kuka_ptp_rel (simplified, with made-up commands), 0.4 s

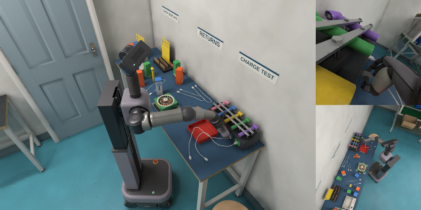R joints 97 -8 32 61 82 55 -25, 636 -7 38, 37 19 -91, 41 -91 -2, 5, tips 11 26 90, 15 50 93, 5 37 53, -8 36 48. Torso joints 773. Base. Camera 303 -959 1260, -10 72 -69, 99 5 -9

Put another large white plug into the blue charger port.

PTP_REL {A1 -0.20, A2 -0.65, A3 -0.97, A4 0.43, A5 -2.61, A6 -0.99, A7 5.46}
GRIP(0.0)
SET_middle({middle_x 0.0, middle_y 0.0, middle_z -1.2})
SET_ring({ring_x 0.0, ring_y 0.0, ring_z -1.4})
